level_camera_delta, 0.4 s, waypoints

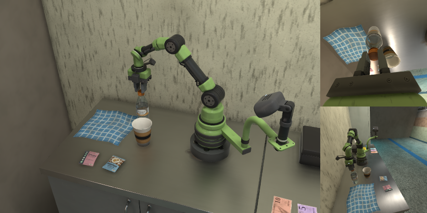R -118 790 1320, 0 100 1, 91 0 -41, 22. Camera 1867, -2 56 83, 100 3 0

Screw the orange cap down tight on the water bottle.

R500511498500567500500
